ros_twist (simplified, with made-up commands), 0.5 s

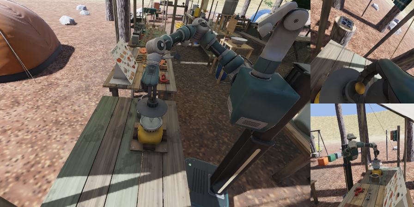R 472 104 1057, -4 -1 -100, -12 99 -1, 23, tips 14 25 124, 24 64 126, 6 62 125, -10 43 56, -22 42 51. Camera 329 628 1441, 19 -76 -62, -95 -30 8

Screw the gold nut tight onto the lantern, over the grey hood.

twist: {linear: {x: -0.004, y: 0.000, z: 0.001}, angular: {x: 0.00, y: 0.01, z: 1.33}}
gripper: {position: 0.038}
thumb: {thumb_x: 0.001, thumb_y: -0.008, thumb_z: 0.000}
index: {index_x: 0.000, index_y: 0.019, index_z: 0.001}
middle: {middle_x: 0.000, middle_y: 0.024, middle_z: 0.000}
ring: {ring_x: 0.000, ring_y: -0.005, ring_z: 0.013}
little: {little_x: -0.001, little_y: -0.002, little_z: 0.006}
